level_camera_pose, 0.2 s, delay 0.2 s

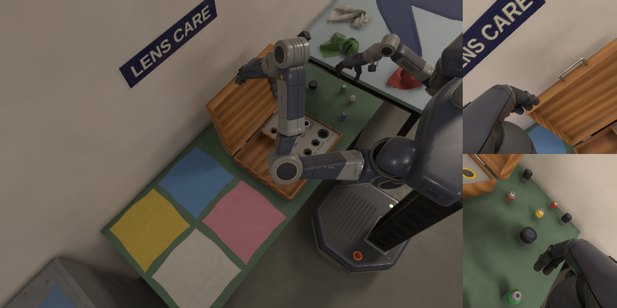R 420 1114 983, 0 100 0, -89 0 45, 57, tips 15 10 124, 24 80 125, 6 84 125, -10 40 66, -21 39 60. L 12 738 641, 0 100 0, 75 0 -66, 96, tips 15 12 123, 21 -106 124, 4 -106 125, -13 -107 122, -28 -104 102. Base. Camera 1224, -9 87 48, 99 11 0
R605779496500600500411500545057t500500500i500500500m500500500r500500500l500500500 L503684410500600500575500434096t500500500i500500500m500500500r500500500l500500500 B500500500

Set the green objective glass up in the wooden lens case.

R605785496500600500411500545045t500507500i500496500m500492500l501499500
